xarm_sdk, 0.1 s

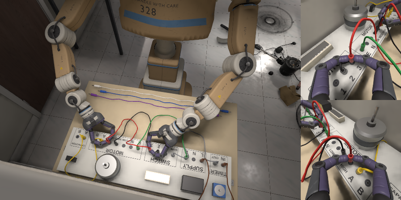R 601 -156 74, 53 62 -58, 75 -66 -1, 7, tips 0 -12 130, 0 11 132. L 602 29 75, 53 -61 -59, -77 -64 -2, 7, tips 0 13 130, 0 -11 131. Base. Camera 764 99 890, -44 -12 -89, -20 98 -4
right.set_servo_cartesian([601.2, -156.1, 74.0, -178.7, -54.3, 47.7])
right.set_gripper_position(46)
right.move_thumb(0.0, -12.5, 130.0)
right.move_index(0.0, 10.9, 131.7)
left.set_servo_cartesian([602.3, 29.1, 74.5, -178.2, -53.8, -51.6])
left.set_gripper_position(47)
left.move_thumb(0.0, 12.8, 129.9)
left.move_index(0.0, -10.7, 131.0)
base.move(0.0, 0.0, 0.0)

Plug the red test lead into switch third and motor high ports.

right.set_servo_cartesian([601.1, -155.8, 69.1, -178.7, -54.2, 47.6])
right.set_gripper_position(0)
right.move_thumb(0.0, -3.2, 124.6)
right.move_index(0.0, -5.9, 121.4)
left.set_servo_cartesian([601.0, 29.0, 68.8, -178.4, -53.9, -51.4])
left.set_gripper_position(0)
left.move_thumb(0.0, -4.2, 117.9)
left.move_index(0.0, 15.3, 111.0)
base.move(0.0, -0.1, 0.0)
